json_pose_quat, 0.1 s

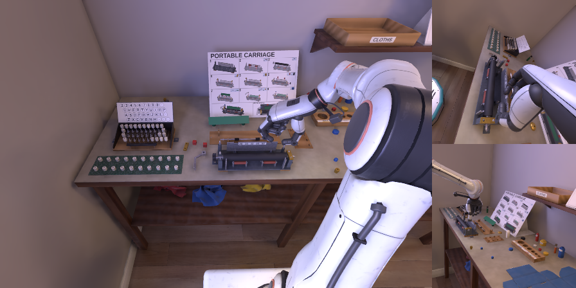R 554 -82 98, -2 0 -100, 36 93 -1, 12, tips 24 43 154, 25 91 156, 9 62 105, -14 57 94, -31 55 84. Base. Camera 23 154 628, 71 -1 -71, -2 -100 0
{"arm": {"position": [0.554, -0.082, 0.098], "rotation": [0.012, -0.182, -0.983, 0.002], "gripper": 0.012, "thumb": [0.024, 0.043, 0.154], "index": [0.025, 0.091, 0.156], "middle": [0.009, 0.062, 0.105], "ring": [-0.014, 0.057, 0.094], "little": [-0.031, 0.055, 0.084]}, "base": [0.000, 0.000, 0.000]}

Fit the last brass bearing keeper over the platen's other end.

{"arm": {"position": [0.561, -0.037, 0.100], "rotation": [0.004, -0.338, -0.941, -0.001], "gripper": 0.013, "middle": [0.008, 0.062, 0.106], "little": [-0.030, 0.055, 0.084]}}
